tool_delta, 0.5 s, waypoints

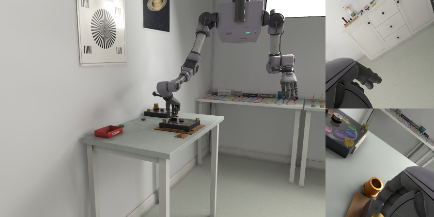R 55 374 1721, 0 100 1, 60 -1 80, 25, tips 15 27 124, 22 67 125, 5 67 125, -11 40 66, -27 37 59. L 701 219 1537, 0 100 0, 31 0 95, 96, tips 15 12 123, 26 -105 124, 5 -107 125, -16 -106 122, -40 -102 103. Base. Camera 434, 0 19 98, 100 0 0

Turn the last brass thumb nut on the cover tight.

R500500500500501500491t500505500i500496500m500495500r500500499l500500500 Lt500500500m500500500r500500500 B500500500
